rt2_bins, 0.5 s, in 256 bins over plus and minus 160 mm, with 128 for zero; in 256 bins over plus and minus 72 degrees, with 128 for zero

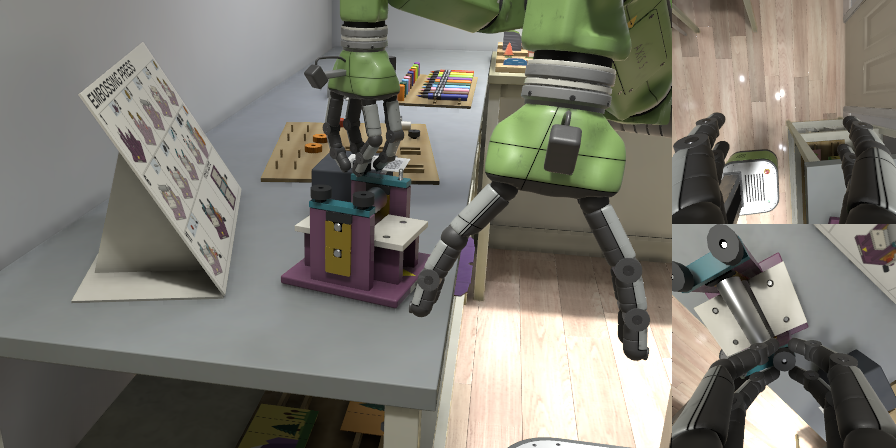R 452 171 938, 0 0 -100, 80 -60 0, 9, tips 19 -12 147, 18 13 147, -18 13 147, -18 -13 147. L 246 629 969, 8 23 -97, 100 -7 7, 126, tips 18 74 147, 18 -74 147, -18 -74 147, -18 74 147. Base. Camera 276 1134 1229, 20 -91 -36, -98 -22 0

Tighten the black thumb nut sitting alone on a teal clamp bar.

0 128 128 128 128 128 150 239 128 129 128 128 127 128 128 127 128 128 129 128 128 128 128 128 128 128 0 128 128 128 128 128 128 128 128 128 128 128 128 128 128 128
